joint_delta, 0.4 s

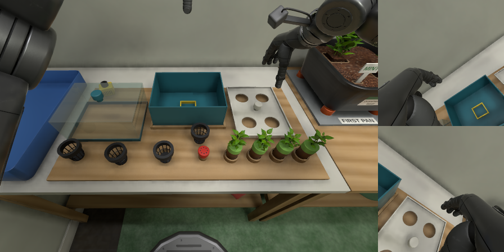R joints 122 52 -98 99 76 -72 50, 593 -248 962, 0 0 -100, 100 -1 0, 96, tips 15 -11 123, 21 104 125, 4 106 125, -13 106 122, -28 103 103. L joints 118 5 -54 71 58 -113 53, 560 1 1151, 0 0 -100, -100 0 0, 96, tips 15 11 123, 24 -104 125, 6 -105 125, -10 -40 68, -21 -39 60. Torso joints 169. Base. Head 0 41. Camera 169 -2 1245, 61 0 -79, 0 -100 0

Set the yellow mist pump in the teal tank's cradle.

R452514474534436548542467t500521501i500480501m500480500r500480500l501488506 L513612410542596587470467t500480501i500521501m500520500r500500498l500500500 B500500500
